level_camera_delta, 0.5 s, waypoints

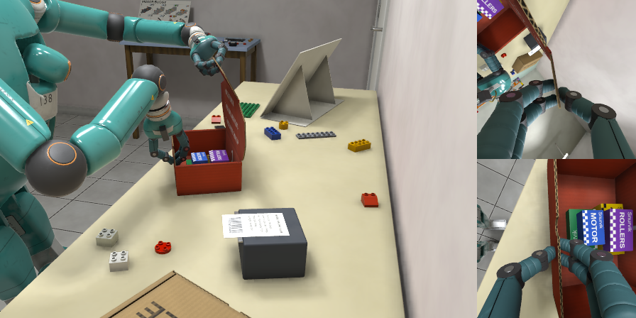R -157 437 1001, 14 92 37, 96 -22 18, 0, tips 0 -8 144, 12 7 146, -12 5 146. L -57 229 1141, 34 18 -92, 74 -65 15, 0, tips 0 9 145, 12 -8 146, -12 -3 145. Base. Camera 498, 0 40 92, 100 -1 0

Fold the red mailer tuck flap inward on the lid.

R500501500500500500500t500521488i500482491m500483491 L486548500520498394500t500476486i500521489m500513493 B500500500
